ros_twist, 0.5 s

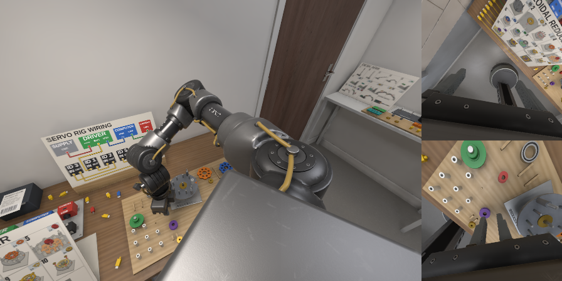R 399 -258 109, -1 0 -100, 51 -86 0, 23. L 521 359 446, 0 0 -100, 0 -100 0, 110. Base. Head -60 42. Camera 92 -73 755, 37 -64 -67, -87 -50 0

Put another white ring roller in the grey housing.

right_twist: {linear: {x: 0.005, y: 0.120, z: -0.053}, angular: {x: 0.00, y: -0.01, z: -0.35}}
right_gripper: {position: 0.026}
left_twist: {linear: {x: 0.000, y: 0.000, z: 0.000}, angular: {x: 0.00, y: 0.00, z: 0.00}}
left_gripper: {position: 0.110}
cmd_vel: {linear: {x: 0.000, y: 0.000}, angular: {z: 0.000}}
head: {pan: 0.00, tilt: 0.00}
